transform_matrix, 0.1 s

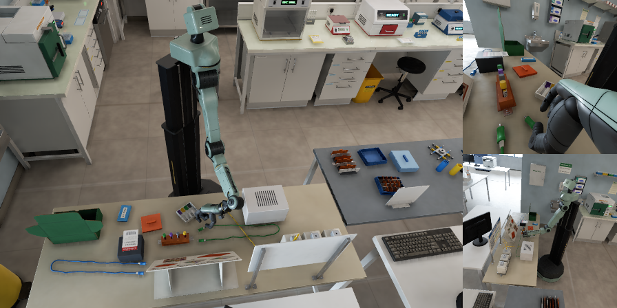R 373 -398 36, 0 -47 -88, -100 1 0, 14, tips 22 33 128, 23 80 130, 8 53 90, -13 48 80. Base. Camera 893 -1016 1571, -34 56 -75, 82 58 6
matrix: -0.008 -1.000 -0.003 0.373 -0.883 0.009 -0.469 -0.398 0.469 -0.001 -0.883 0.036; gripper: 0.014; thumb: 0.022 0.033 0.128; index: 0.023 0.080 0.130; middle: 0.008 0.053 0.090; ring: -0.013 0.048 0.080
base: 0.000 0.000 0.000

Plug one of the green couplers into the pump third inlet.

matrix: -0.010 -1.000 -0.004 0.374 -0.884 0.010 -0.467 -0.417 0.467 -0.001 -0.884 0.021; gripper: 0.015; ring: -0.013 0.049 0.080
